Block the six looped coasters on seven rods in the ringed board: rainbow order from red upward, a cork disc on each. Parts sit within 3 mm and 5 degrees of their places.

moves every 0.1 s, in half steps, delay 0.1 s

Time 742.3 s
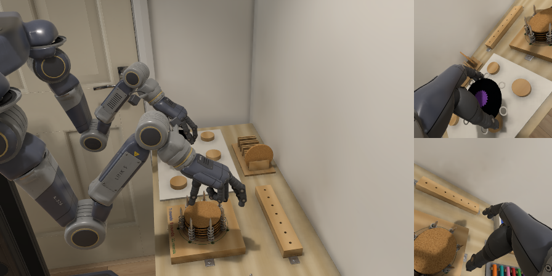C530 R501633400510600499599490493096t515488623i524606624m506607625r490540566l479539560e422644397 L470639484500600500403500523094t515506624i523398626m506396625r490459559l478459553e397646510

R536490409499502488500 L527500396500514500500
R533490415499502488500 L527500396498512500500
R531490422499500488500 L527498396498512500500t501495501i500502500
R523492440499500490500 L527498398500514498500
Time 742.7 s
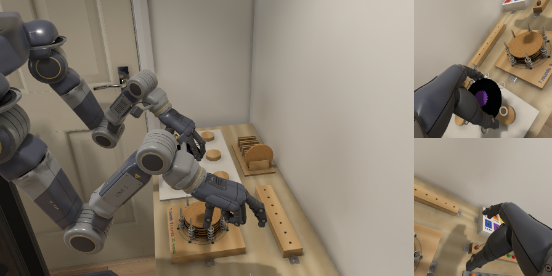C530 R509631381518598499598482493096t515488623i524606624m506607625r490540566l479539560e425643393 L476639461500600500405500533094t515506624i523399626m506396625r490459559l478459553e411641508

R513496461e510494499 L527498398500514498500e560470477
R506496482 L527498398498512500500e559466473
R500498496500500498500 L527498400498512500500t500493502i500498500e555466463
L527498400498512498500e550468456
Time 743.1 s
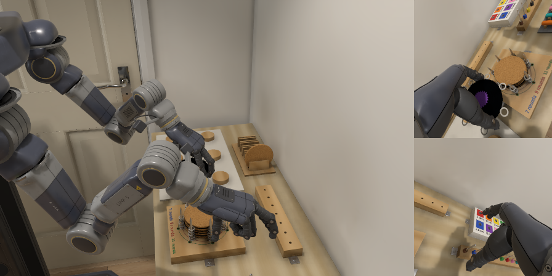C530 R512631376521598498598479493096t515488623i524606624m506607625r490540566l479539560e426642393 L483639438500600501409499542094t515507624i523400626m506397625r490459559l478459553e424634501

L526500406498512498500
L521506423498512500500t499494501i500501501
L515512445498508500500
L509522469498504498500
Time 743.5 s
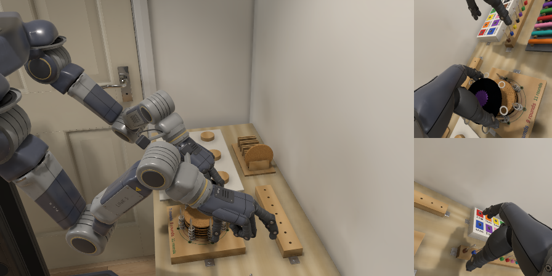C530 R512631375521598498597479493096t515488623i524606624m506607625r490540566l479539560e426643393 L488641420500600500413499549094t515506625i523398626m506396625r490459559l478459553e431628492

L503526486
L500518496
L498506500
R498498502
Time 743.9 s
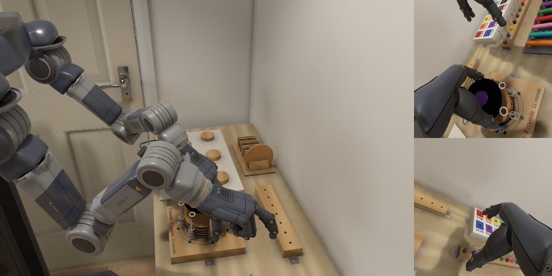C530 R512631375521598498597479493096t515488623i524606624m506607625r490540566l479539560e426643393 L489645418500600500413500550094t514506625i523399626m506396625r490459559l478459553e430629491

hold
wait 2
L498498504
R498496504
L498498504
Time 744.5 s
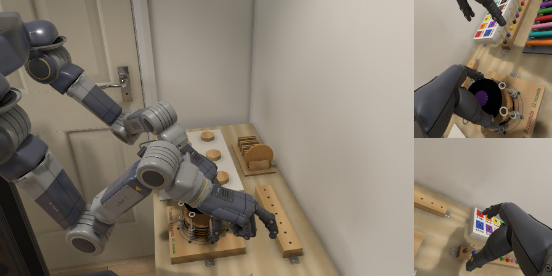C530 R512631376521598498597479493096t515488623i524606624m506607625r490540566l479539560e426643393 L489645418501600500413501550094t514506625i523399626m506396625r490459559l478459553e430629491

hold
hold
hold
L496508500500504500500
L494520499500506502500
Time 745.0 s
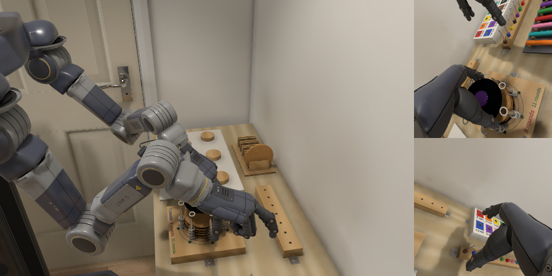C530 R512631376521598498597479493096t515488623i524606624m506607625r490540566l479539560e426643393 L488645418501600500413501550094t514506625i523399626m506396625r490459559l478459553e430630492

L494526501500504502500
L498528502500502500500
L498530502
L498528500t500496501m500503501
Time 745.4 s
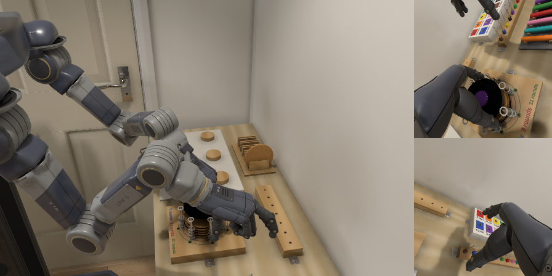C530 R512631376521598498597479493096t515488623i524606624m506607625r490540566l479539560e426643393 L488651418500600500415500552094t514506625i523399626m506396625r490459559l478459553e427632493

L498518500t500499500m500501500
Lt500501500i500499500m500499500
L498500502t500502500i500498500m500497500
Lt500502500
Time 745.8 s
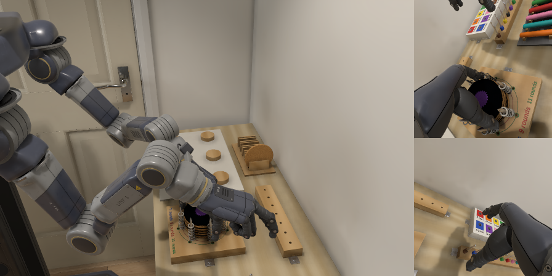C530 R512631376521598498597479493096t515488623i524606624m506607625r490540566l479539560e426643393 L488655418500600500415500552096t514508624i524398626m506395625r490459559l478459553e426633493

L502498498
L504498496t501503499i500497499r500501503l500501502
L502498498i500496499r500502503l501502503
Lr500502503
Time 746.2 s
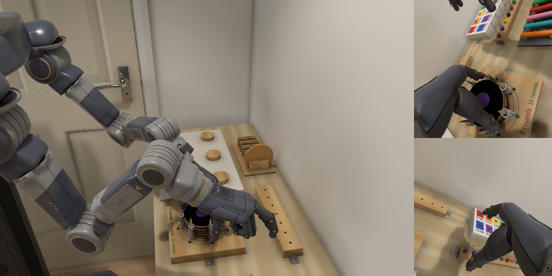C530 R512631376521598498597479493096t515488623i524606624m506607625r490540566l479539560e426643393 L489655417500600500415500552096t515511623i523398626m506393625r490459560l478460555e427632492

Lr500501503l501501503
Li500499500l500500502
L498496502i500499500r500500502
L498480502l500500501
L498462500t500499501i500501501m500502500r500499502l500500501
